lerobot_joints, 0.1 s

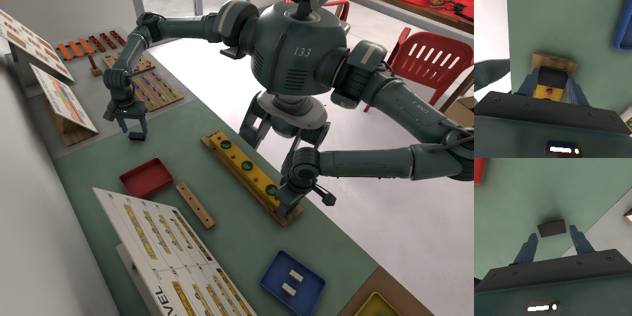R joints 69 69 -76 102 -99 85 -2, 437 -370 45, 1 0 -100, 55 -83 0, 63. L joints 102 57 -118 124 -94 72 -38, 363 230 44, 0 1 -100, 97 -25 -1, 53. Torso joints 364. Base. Camera 763 296 707, -53 -35 -77, -59 80 5
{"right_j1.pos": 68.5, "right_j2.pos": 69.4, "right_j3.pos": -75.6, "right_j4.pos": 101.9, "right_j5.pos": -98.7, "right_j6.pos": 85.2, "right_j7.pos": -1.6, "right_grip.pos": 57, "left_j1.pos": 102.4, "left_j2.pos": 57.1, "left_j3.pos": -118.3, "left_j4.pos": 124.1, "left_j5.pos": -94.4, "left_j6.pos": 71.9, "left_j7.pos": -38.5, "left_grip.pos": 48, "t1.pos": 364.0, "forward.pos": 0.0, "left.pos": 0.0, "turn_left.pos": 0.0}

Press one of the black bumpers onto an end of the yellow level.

{"right_j1.pos": 66.8, "right_j2.pos": 69.1, "right_j3.pos": -76.3, "right_j4.pos": 101.4, "right_j5.pos": -99.8, "right_j6.pos": 83.0, "right_j7.pos": -1.8, "right_grip.pos": 57, "left_j1.pos": 102.4, "left_j2.pos": 56.8, "left_j3.pos": -118.3, "left_j4.pos": 124.2, "left_j5.pos": -94.5, "left_j6.pos": 72.1, "left_j7.pos": -38.1, "left_grip.pos": 40, "t1.pos": 364.0, "forward.pos": 0.0, "left.pos": 0.2, "turn_left.pos": 0.0}
